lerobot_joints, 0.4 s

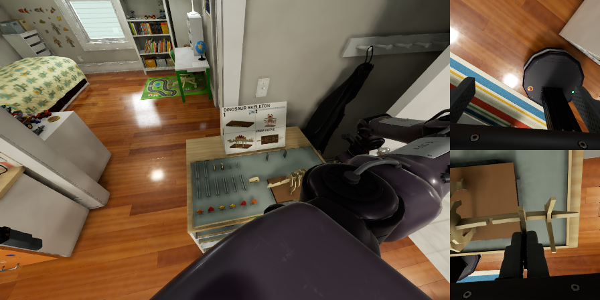R joints 73 111 -116 63 -53 23 77, 74 -753 973, 0 0 -100, -49 -87 0, 4. L joints 146 53 -135 117 -79 29 144, 420 275 1220, 0 0 -100, 0 -100 0, 110. Torso joints 879. Base. Head -40 48. Camera 113 -53 1588, 51 -43 -75, -64 -77 0
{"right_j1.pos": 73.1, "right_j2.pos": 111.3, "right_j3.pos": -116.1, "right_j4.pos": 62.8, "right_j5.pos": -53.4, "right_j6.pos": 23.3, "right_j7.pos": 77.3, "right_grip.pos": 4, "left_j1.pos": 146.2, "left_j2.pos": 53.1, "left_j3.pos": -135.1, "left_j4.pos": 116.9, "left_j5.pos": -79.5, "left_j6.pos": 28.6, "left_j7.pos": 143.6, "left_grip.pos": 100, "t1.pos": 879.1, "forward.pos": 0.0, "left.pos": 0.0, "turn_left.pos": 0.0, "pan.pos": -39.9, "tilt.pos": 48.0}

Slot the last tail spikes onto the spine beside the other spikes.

{"right_j1.pos": 73.6, "right_j2.pos": 111.1, "right_j3.pos": -117.0, "right_j4.pos": 62.7, "right_j5.pos": -53.0, "right_j6.pos": 23.4, "right_j7.pos": 78.0, "right_grip.pos": 0, "left_j1.pos": 146.2, "left_j2.pos": 53.1, "left_j3.pos": -135.1, "left_j4.pos": 116.9, "left_j5.pos": -79.5, "left_j6.pos": 28.6, "left_j7.pos": 143.6, "left_grip.pos": 100, "t1.pos": 879.1, "forward.pos": 0.0, "left.pos": -0.1, "turn_left.pos": 0.0, "pan.pos": -39.9, "tilt.pos": 48.0}
